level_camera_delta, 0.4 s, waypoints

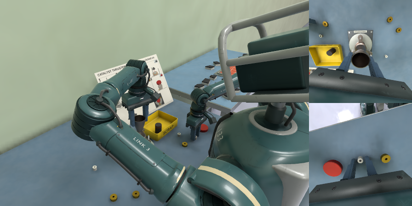R 190 655 820, 0 100 0, -64 0 -77, 28. L -60 483 700, 0 100 0, -81 0 -59, 47. Base. Camera 672, 0 50 86, 100 0 0

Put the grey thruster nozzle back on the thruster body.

R500501500 L500505500500500500491 B500500500
